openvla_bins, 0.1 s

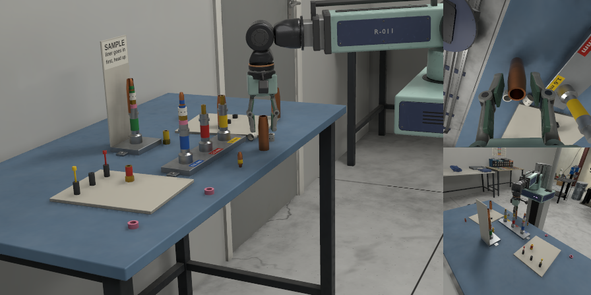R 105 -56 1819, 5 95 29, -100 5 -2, 41. Camera 1388, -5 -95 -29

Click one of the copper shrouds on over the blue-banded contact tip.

128 128 128 128 128 128 4
